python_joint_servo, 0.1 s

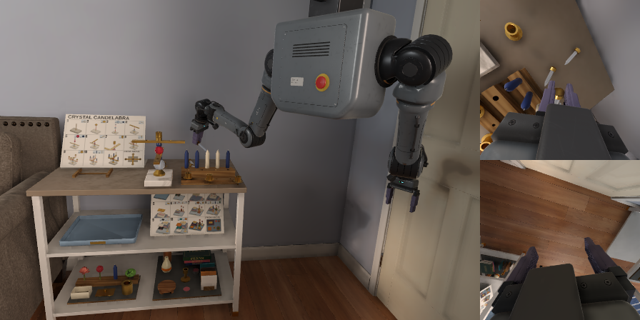R joints 25 -10 -21 60 -2 -86 25, 533 -34 739, 0 0 -100, 0 -100 0, 94. L joints 4 25 93 86 16 -87 4, 22 845 900, 4 40 -92, 92 35 20, 21. Torso joints 450. Base. Camera -795 -637 1225, 58 78 -24, 81 -59 5
right.servo_j([0.430, -0.174, -0.366, 1.042, -0.032, -1.505, 0.436])
right.gripper.move(0.094)
left.servo_j([0.062, 0.433, 1.619, 1.496, 0.272, -1.513, 0.064])
left.gripper.move(0.021)
torso.move(0.450)
base.move(0.000, 0.000, 0.000)

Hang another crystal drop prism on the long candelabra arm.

right.servo_j([0.429, -0.174, -0.366, 1.043, -0.032, -1.505, 0.436])
left.servo_j([0.023, 0.364, 1.675, 1.666, 0.290, -1.461, 0.056])
left.gripper.move(0.011)
